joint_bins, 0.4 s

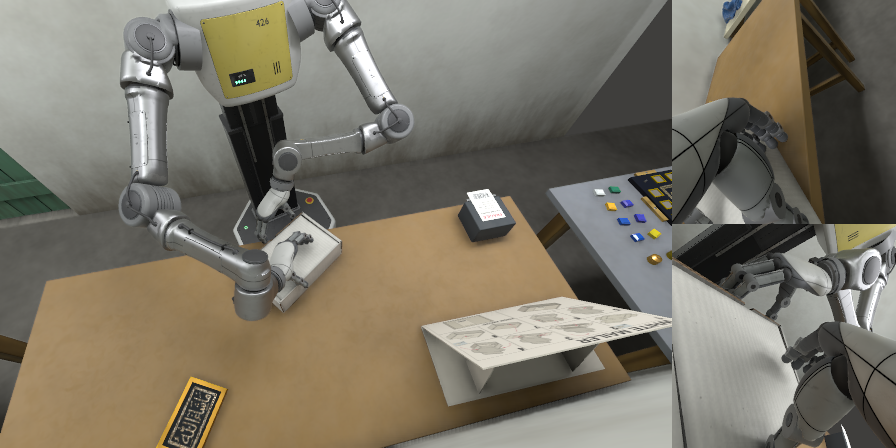R joints 48 33 -36 73 112 -97 -118, 600 -110 85, 0 54 -84, -85 44 28, 103, tips 9 -11 133, 25 108 136, 7 108 135, -11 109 131. L joints 52 22 -86 118 22 -69 27, 444 -116 49, 26 14 -96, -20 98 8, 87, tips 10 0 134, 25 -102 136, 7 -103 136, -11 -103 131. Torso joints 831. Base. Camera 994 -220 877, -48 27 -83, 48 88 0

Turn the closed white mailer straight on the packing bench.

126 130 132 125 123 158 145 216 128 130 128 128 128 128 128 128 128 128 128 128 146 158 125 123 171 180 72 215 128 129 128 128 128 128 128 128 128 128 128 128 129 128 128 128
